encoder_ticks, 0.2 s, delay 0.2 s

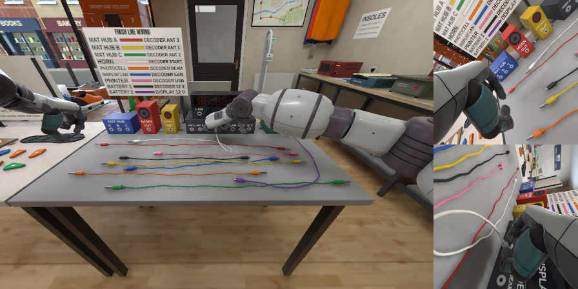R joints 124 34 -87 90 78 -40 -43, 928 4 52, 65 -2 -76, 3 100 0, 0, tips 24 44 133, 27 73 135, 9 56 78. L joints 146 83 -95 117 63 -74 32, 700 497 150, 10 26 -96, -100 1 -10, 5, tips 24 -40 133, 26 -77 135, 9 -54 93. Torso joints 277. Base. Head 0 33. Camera 267 0 396, 84 0 -55, 0 -100 0
3464,2437,1055,3067,2941,1598,1563,0,24,44,133,27,73,135,9,56,78,3708,2988,966,3385,2766,1207,2416,5,24,-40,133,26,-77,135,9,-54,93,277,0,0,2048,2048,2424

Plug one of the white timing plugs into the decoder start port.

3450,2424,1049,3032,2951,1613,1530,0,25,50,131,28,67,132,9,56,78,3707,2989,966,3385,2765,1208,2416,6,24,-39,133,27,-77,136,9,-54,93,277,0,0,2048,2048,2424
